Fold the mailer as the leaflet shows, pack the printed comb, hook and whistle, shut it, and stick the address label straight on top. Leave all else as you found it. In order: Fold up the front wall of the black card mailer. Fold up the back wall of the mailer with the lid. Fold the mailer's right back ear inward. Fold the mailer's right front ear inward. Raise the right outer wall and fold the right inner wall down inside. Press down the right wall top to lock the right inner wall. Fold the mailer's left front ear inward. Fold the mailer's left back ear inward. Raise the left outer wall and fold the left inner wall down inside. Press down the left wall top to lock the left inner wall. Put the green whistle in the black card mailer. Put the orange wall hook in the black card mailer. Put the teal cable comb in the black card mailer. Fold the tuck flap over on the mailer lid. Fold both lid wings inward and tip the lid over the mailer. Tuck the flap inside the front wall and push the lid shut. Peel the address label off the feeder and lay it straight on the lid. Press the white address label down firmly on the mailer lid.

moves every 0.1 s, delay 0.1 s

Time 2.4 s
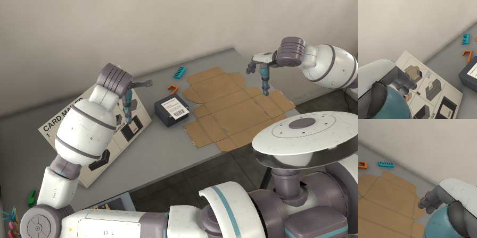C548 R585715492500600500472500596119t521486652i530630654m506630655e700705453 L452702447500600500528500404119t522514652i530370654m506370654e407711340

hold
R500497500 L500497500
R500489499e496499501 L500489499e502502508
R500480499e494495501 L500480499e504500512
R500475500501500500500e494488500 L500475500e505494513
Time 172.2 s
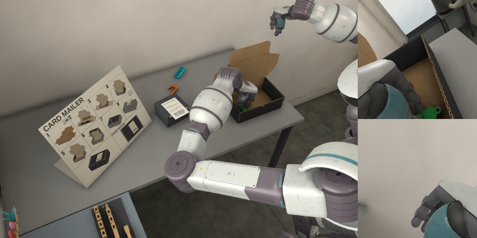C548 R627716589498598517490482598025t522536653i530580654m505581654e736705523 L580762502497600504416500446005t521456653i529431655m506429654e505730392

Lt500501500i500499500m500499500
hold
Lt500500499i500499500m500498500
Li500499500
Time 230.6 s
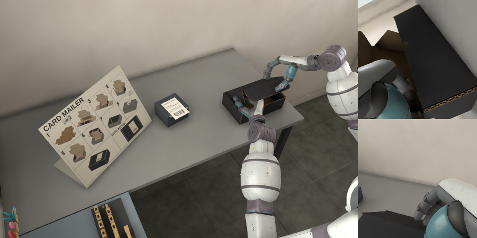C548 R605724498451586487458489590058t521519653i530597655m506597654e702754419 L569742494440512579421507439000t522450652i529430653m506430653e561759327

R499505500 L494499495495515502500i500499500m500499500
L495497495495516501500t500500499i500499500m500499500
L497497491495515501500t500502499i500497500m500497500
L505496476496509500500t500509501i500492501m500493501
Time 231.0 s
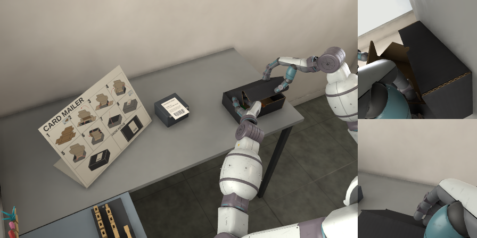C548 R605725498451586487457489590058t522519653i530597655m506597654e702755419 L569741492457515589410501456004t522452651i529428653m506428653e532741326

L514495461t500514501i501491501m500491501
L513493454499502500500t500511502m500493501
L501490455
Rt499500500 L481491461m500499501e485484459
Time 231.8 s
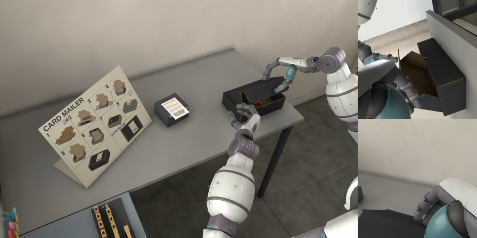C548 R604725498451586487457489590059t521518653i530597655m506597654e702755418 L560735468462533586414520454018t522461653i530422654m506422654e523732303

Rt500501500 L483489519491489457500t500497500i500504500m500504500
L483491518491489457500m500503500
Rm500500501 L482490518492488457500t500501500i500499500m500501500
L484492520491486458500t500495498i500502499m500502499
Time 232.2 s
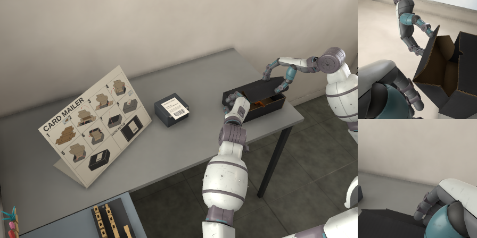C548 R605725498451587487457489590059t521518653i530597655m506598654e703755418 L554732476481564574448558437012t522458653i530425654m506426654e529739311

L487493522490483460500t500499500i500501500m500501500
L493494524490479465500t500499500i500501500e542530542
L497495525489476469500t500494498i500503499m500502499e535519546
Rm499499499 L498494527487473470500t501486495i500508497m500505498e541516556
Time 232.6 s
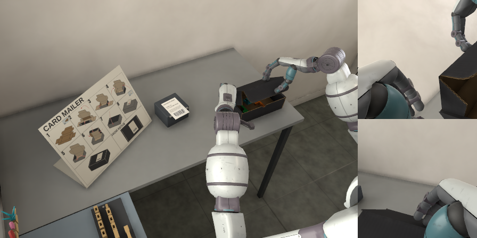C548 R605725498451587487457489590059t521519653i530597655m506598655e702755419 L552730485503580559502559420008t522455652i530426654m506427654e545750328

L498495529486471469500t501487496e551514566
L500496530485471469500t501493498i500504499e549506569
Rt500501500m500499500 L500496530484471469500t500499500i500501500m501500500e521488562
L499497530484471469500t499511504i500495502m500495502e498475555
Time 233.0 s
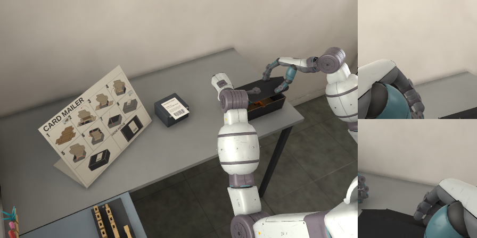C548 R605725498451586487457489590059t521519653i530597655m505598654e702755419 L553729497523587545557525422000t522446650i530431652m506432652e562751354

L498500530484471470500i500496502e485466549
L501507533482473469500e479460547
Rm501498500 L503514536480475469500e477453547
R500501500 L506523538479476468500e481450547
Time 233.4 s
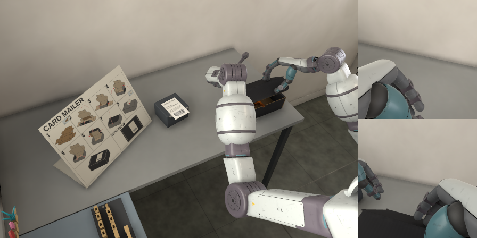C548 R605725498451587488457489590058t521519653i530597655m506598655e702755419 L554732510547581535583473451009t521457653i530426654m506427654e555735375

L508525539479477468500e487448546
L518527536482482474500e500458541
L532528531488487483500e518477535
L548527524494493492500e529497524
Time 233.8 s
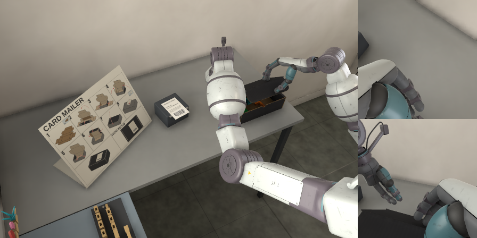C548 R604725498452587487457489590058t521519653i530597655m506597655e702755418 L563743525567568530573434485010t521457653i530426654m506427654e555718393

Rm499499500 L554522517e530507514
Rt500500499 L539514509500500500500
L516505503
Rt500499500
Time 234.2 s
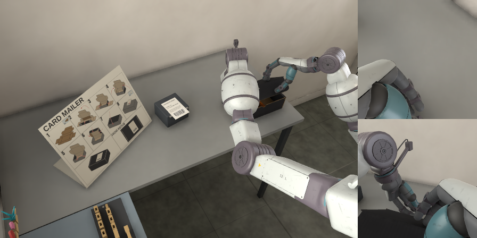C548 R605725498451586487457489590058t521519653i530597655m506597655e702755418 L579749530568567530572432488010t521457653i530427654m506427654e564720397

Rm500499499
hold
hold
hold
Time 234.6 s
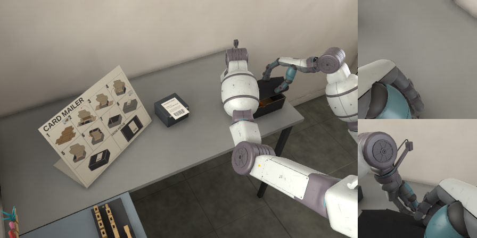C548 R605725498451586487457489590058t522518653i530597655m506597654e702755418 L579749530568567530572432487010t521457653i530427654m506427654e564720396

L501500501
hold
hold
hold
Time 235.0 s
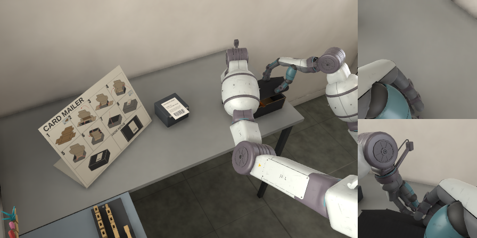C548 R605725498451586487457489590058t522518653i530597655m506597654e702755418 L579749530568567530572432487010t521457653i530427654m506427654e564720397

R500504501506500504500m500500501 L503500496
R501507503511500507500 L505500492
R501511505511500506500t499501500 L505500493
R499511509509500505500
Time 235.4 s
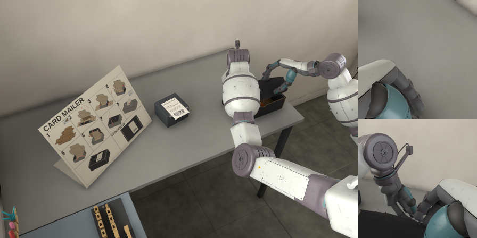C548 R605727500446584497458476588059t522517653i530597655m506597655e706758412 L581749528568567530572432487010t521457653i530427654m506426655e564722395

R496513511 L500501500500500500500
R494514513500500501500t499502500
R494513513497500498500t499503500
R494511513496500497500t498503500 Lm500501500
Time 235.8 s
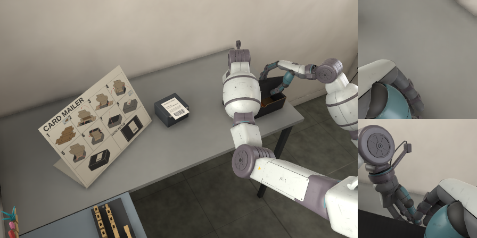C548 R603732504445584498458475587060t522517653i530597655m506597655e706758412 L581749528568567530572432487010t521457653i530427654m506426655e564722395

R496507509
hold
R500502501500501500500t498504500 Lm500501499
hold
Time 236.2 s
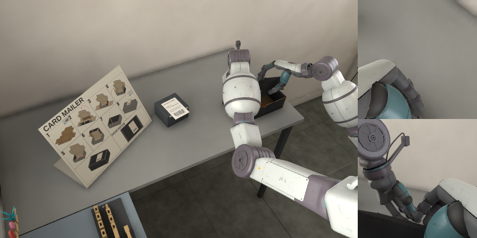C548 R602734506447584496458478588060t522517653i530597655m506597655e705757414 L581749528568567530572432487010t521457653i530427654m506427655e564722395

Rt498505500
R500501500502500500500t498503500i500502500m500502500
R501505499507499502500
R503510497512499505500i500501500
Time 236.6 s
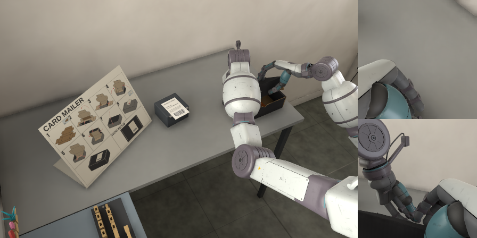C548 R602734506446584499458474587060t521518654i530598655m506598655e706758413 L581749528568567530572432487010t521457653i530427654m506426654e564722395

R504513495514499506500
R504512494514499506500t499502500i500498500m500499500 Lm500501500
R504513494507499502500t500504499m500497499
R504512494498500498500i500498500
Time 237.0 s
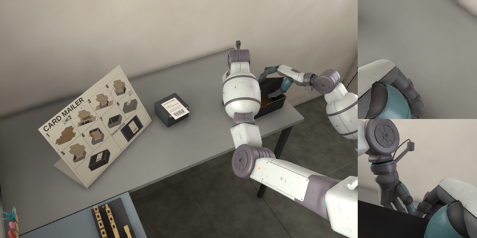C548 R604738505441580512459458581061t521518654i530597655m506601655e712762403 L581749528568567530572432487010t521457653i530427654m506426654e564722395

R503508495491501494500t500502500i500501500m500498500
R502506495487501492500t500499500i500502500m500499500 Lm500502500
R502504496486501491500i500503500m499499500
R502505496485500490500t500499500i500503500m499498500
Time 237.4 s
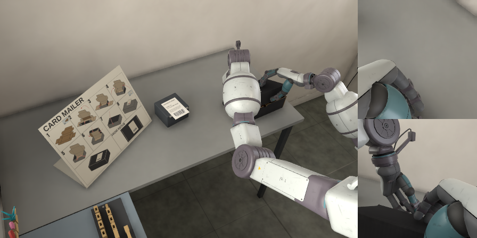C548 R605740502449586500457474586066t521515653i530599655m506605655e710761407 L581749528568567530572432487010t521457653i530427654m506427655e564722395

R502505497484500490500m499498500
R502505497484501491500t500498500i500503500m499499500
R502508498486501493500t500498500 Lm500499500
R501511500489500494500
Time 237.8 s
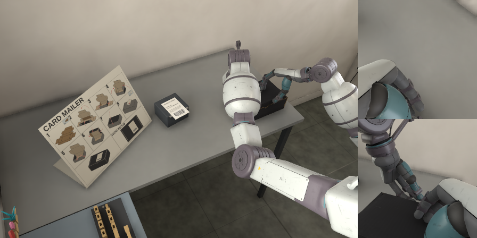C548 R606743500458589482455498590069t521514653i530602655m506606655e706756416 L581749528568567530572432487009t521457653i530427654m506428654e564722395

R500509500
Rm499498500
R500504499498500499500m499498501
Rm499497501
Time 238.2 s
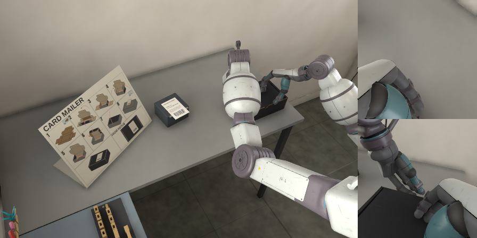C548 R606744500461589477455503589070t521514653i530602655m506606654e705755417 L581749527568567530572432487010t521457653i530427654m506427655e564722395

hold
hold
R500506499
R500508499m499496501
R500509499
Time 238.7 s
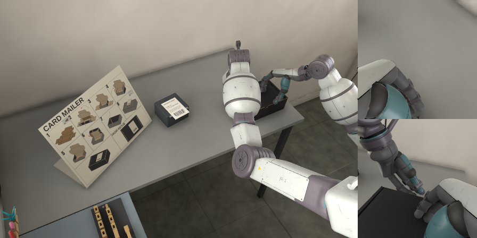C548 R606744500461589478455503589070t521514653i530602655m506606655e705755417 L581749527568567530572432487010t521457653i530427654m506427655e564722395

hold
R500508499498500499500m498496501
hold
hold
Rm497496501
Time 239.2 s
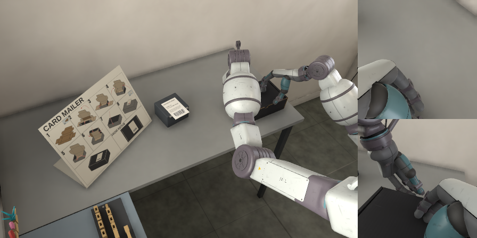C548 R606744500461589479455502589070t521514653i530602655m507605655e705756417 L581749527568567530572432487010t521457653i530427654m506427655e564722395

L498496502501500502500t500502500i500499500m500498500
R500504499 L492478505503504511500t500505500i500495500m500495500
R500500499 L483460506505508522500t500508500i500492500m500491500
R500497499 L473462492507510527500t500509500i500491500m500491500
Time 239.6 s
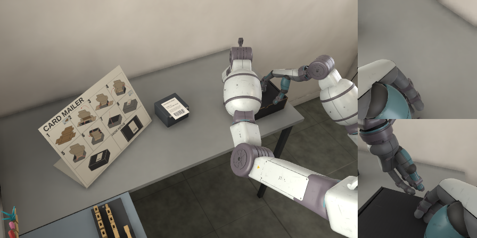C548 R606744500461589478455502589069t521514653i530602655m505604655e705755418 L577740529558576530581445480019t521462653i530422654m506422654e561719396

R500495500498499500500t500501500i500498500m500496499 L467479472507511528500t500507500e459503469
R500493505500493503500t500505500i500495500m501496499 L464491458507511526500m500497500e454510455
R501493510502487506500t500508500i500491500m502494499 L463494454507510525500e455509450
R503494514502485508500t500511500i500490500m501492500 L464497455506510525500e458507447
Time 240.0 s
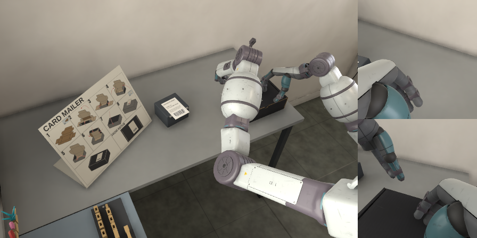C548 R606741502460588474446500584060t521518653i530597655m505598655e706754421 L560734514529590533591484463032t521468653i530416654m506416654e542721380

R505498515502484508500t500511500i500489500m501490500 L466499456506510525500e459505445
R504497515502484508500t500510500i500489500m500489500 L465498456506510525500e460501443
R503496514502484508500t500510500i500489500m500489500 L464499454506510524500e462497439
R502496513502484508500t500510500i500489500m500489500 L463499454506510524500e464493436
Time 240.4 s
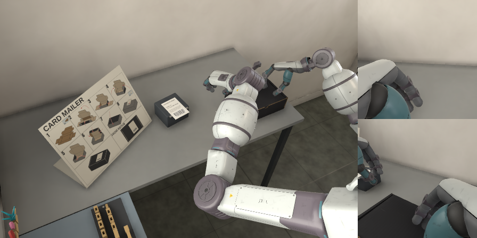C548 R608740507457584467428490569034t521530654i530583655m506585655e708750427 L544733496500591540584522450032t521468653i530416654m506416654e525721356

R503496514502484508500t500511500i500489500m500489500 L463499454506510525500e467490434
R503497514502484508500t500511500i500494500m500489500 L464501454506510525500e470488432
R503496514502484508500t500504500i500494500m500494500 L464500455506510525500e473484431
R503497514502484508500t500504500m500496500 L462501455507509525500e478481431
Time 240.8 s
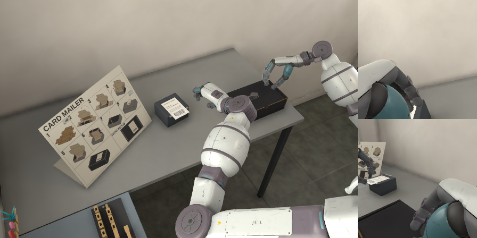C548 R609738513456580460416479549010t521542654i530573655m506572655e706744434 L527732478474582551562555444032t521468653i530416654m506416654e511716328

R503496514503484508500t500503499i500497499m500499499 L462505459507509523500e484481436
R503496514503484508500t501508498i500495498m500497499 L467522480504507517500e494493461
R502497513502485507500t500502500i499500500m500499500 L473535503502504510500e504507488
R501500510501491504500i500501501m500500501 L484528511501502504500e506510501
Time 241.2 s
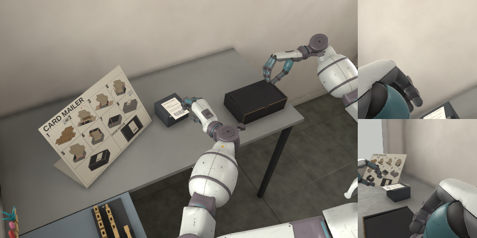C548 R610736518457577453410467528001t522547652i530568654m506570654e701736443 L513738469460569560539572443032t521468653i530416654m506416654e508713312

Ri500502501m500501500 L494511506e503504501
Le500501500
R501498498
L499502500
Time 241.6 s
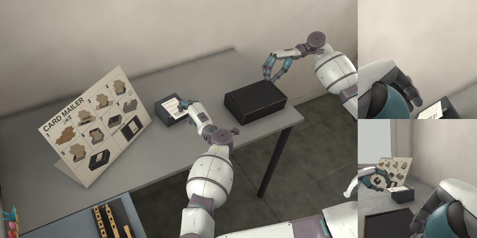C548 R610736519457577452410465525005t521545653i530570655m506570654e700735444 L512741470459568561538573443032t521468653i530416654m506416654e508714312

L495509506
L491516512500500501500
L488515516
L488510516e504504514
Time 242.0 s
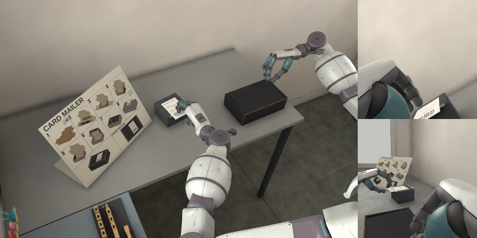C548 R610736519458577452410466525005t521545653i530570655m506571654e700735444 L508746475459568561538573443032t521468653i530416654m506416654e510717315

L492504510
hold
L500501500
L500500500t500497500i500501500m500502500
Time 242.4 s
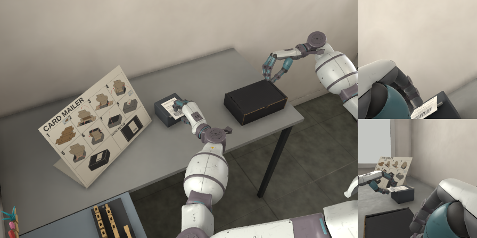C548 R610736519458577452410466525005t521545653i530570655m506571654e700734444 L506747478459568561538573444032t521468653i530416654m506416654e511717317

Lt500493500i500504500m500505500
R500500500 Lm500505500
Lt500495500i500504500m500505500
Lt500495500i500504500m500505500
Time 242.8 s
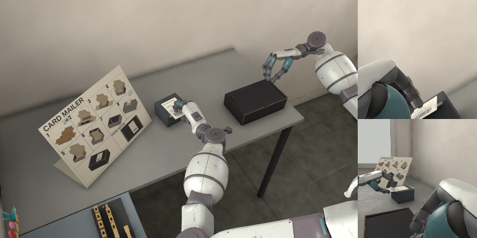C548 R610736519457577452410466525005t521545653i530570655m506571654e700734444 L506747478459568561538573444021t521462653i530420654m506421654e511717317

Lt500496500i500504500m500505500
Lt500495500i500505500m500505500
Lt500495500i500505500m500505500
Lt500495500i500505500m500505500
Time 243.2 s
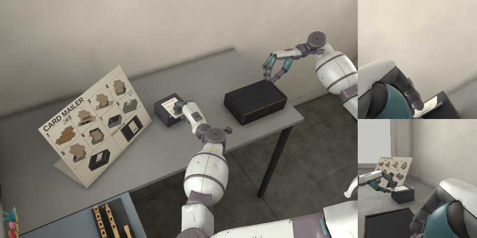C548 R610736519457577452410466525005t521545653i530570655m506571654e700734444 L506747478459568561538573444009t521456653i530426655m506427655e511717317

Lt500495500i500505500m500505500
Lt500495500i500505500m500505500
Lt500500499i500505500m500500499
Lt500498499i500501500m500502499
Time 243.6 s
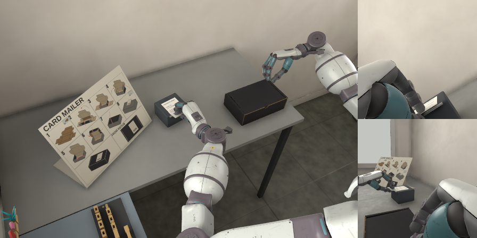C548 R610736519457577452410466525005t521545653i530570655m506571654e700734444 L506747478459568561538574444002t521453654i530430655m506431656e511717317

Lt500494498i500502499m500503499
Lt501490497i500504498m500504499
Lt501489497i500506498
Lm500505498
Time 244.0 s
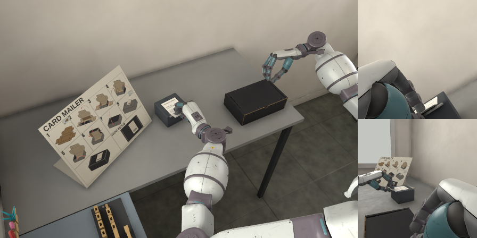C548 R610736519457577452410466525005t521545653i530570655m506571654e700734444 L506746478459568561537574444000t521451653i530431655m506431655e511717317

Li500506498
Lt501493498
hold
hold
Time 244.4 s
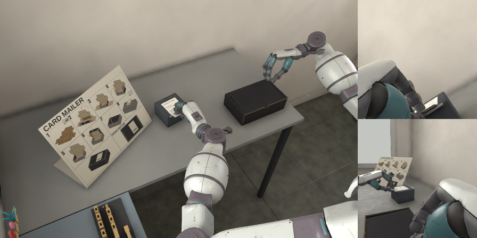C548 R610736519457577452410466525005t521545653i530570655m506571654e700734444 L506746478458567561537574444000t521450653i530431655m505431655e511717317

L506496491
L513490483
L517484478
L515480479e493489485
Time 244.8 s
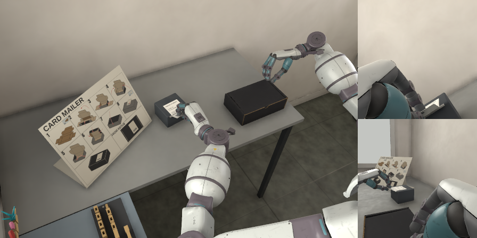C548 R610736519457577452410466525005t521545653i530570655m506571654e700734444 L510743472459568561538573444000t522449653i530432654m505433654e509715313

L512478482e492487487
L513477484501500500500e493489488
L518469482506500504500e497494486
L525461483511500508500i499506498e501500487
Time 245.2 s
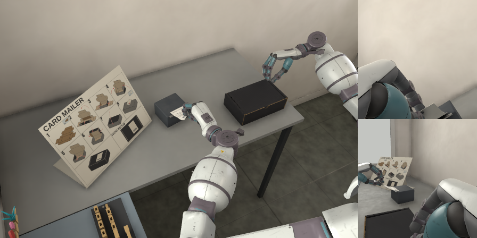C548 R610736519457577452410466525005t521545653i530570655m506571654e700735444 L516732464457565563536576446000t522449653i530432654m505433654e507711307

L537468498511501507500e508513505
L547482518509502504500e515526525
L552493532506503502500e520532539
L552496536505503501500e522530543
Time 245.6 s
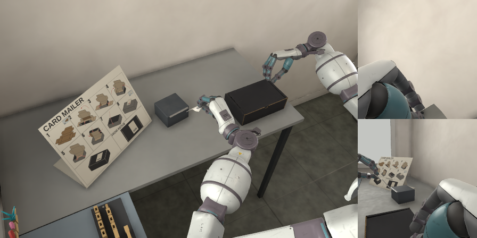C548 R610736519458577452410466525005t521545653i530570655m506571654e700735444 L534722468455553572530585456000t522449653i529433654m505433654e512719314

L552497535504503501500e524528543
L552497533504503501500e526526543
L551496533504504501500e527523543
L551497533504504501500e528520542
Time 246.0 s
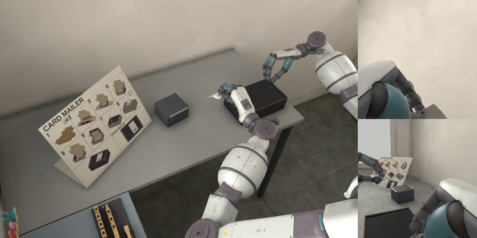C548 R610736519458577452409466525005t521545653i530570655m506571654e700735444 L557720483458548577527588460000t522449653i529433654m505433654e523730333

L551497534504503500500e530518542
L551497534504503500500e532515542
L551498533504503501500e532513541
L552500529504503501500e533512537
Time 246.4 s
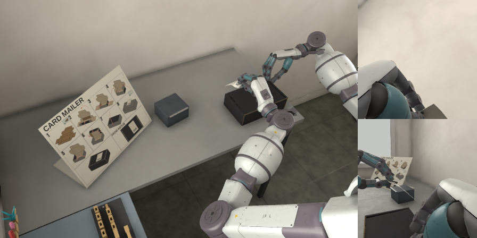C548 R610736519458577452410466525005t521545653i530570655m506571654e700734444 L579719497461543581524590464000t522449653i529433654m505433654e537737351

L552507515503503500500e531514525
L548513500502502500500e527515511
L529512495t499494498i500505498m501504498
L510503498501501500500
